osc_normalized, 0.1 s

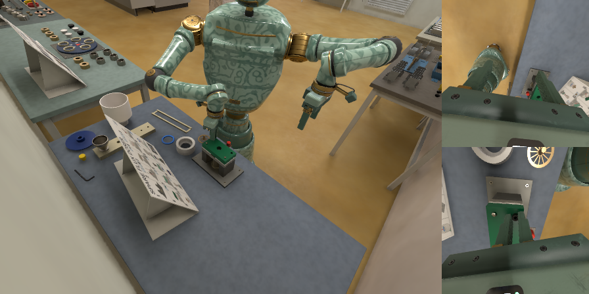R 427 -40 143, 0 0 -100, -97 23 0, 12. L 435 300 328, 0 0 -100, 86 -51 0, 81. Base. Camera 1089 104 792, -68 -11 -73, -23 97 7

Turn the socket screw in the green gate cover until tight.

[0.000, 0.000, 0.000, 0.000, 0.000, 0.000, 0.99, 0.000, 0.000, 0.000, 0.000, 0.000, 0.000, -0.48, 0.000, 0.000, 0.000]
